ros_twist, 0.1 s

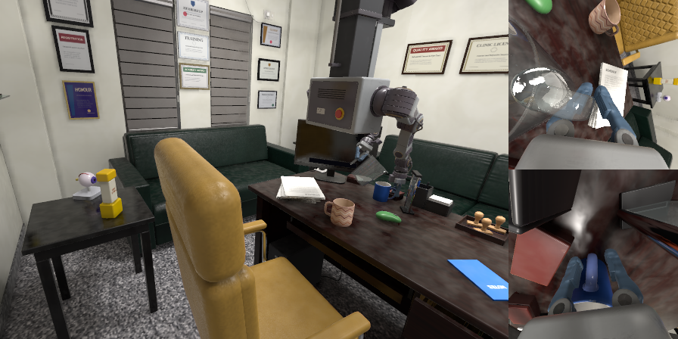R 420 -67 63, 0 -1 -100, -64 -76 0, 34. L 259 76 234, -66 -25 -70, -71 51 49, 4. Base. Camera -847 -809 578, 44 84 -32, 89 -45 4

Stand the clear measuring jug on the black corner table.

right_twist: {linear: {x: 0.002, y: 0.000, z: 0.149}, angular: {x: 0.00, y: 0.00, z: 0.00}}
right_gripper: {position: 0.034}
left_twist: {linear: {x: -0.032, y: 0.027, z: 0.004}, angular: {x: -0.43, y: -0.58, z: -0.06}}
left_gripper: {position: 0.000}
cmd_vel: {linear: {x: 0.000, y: 0.000}, angular: {z: 0.00}}
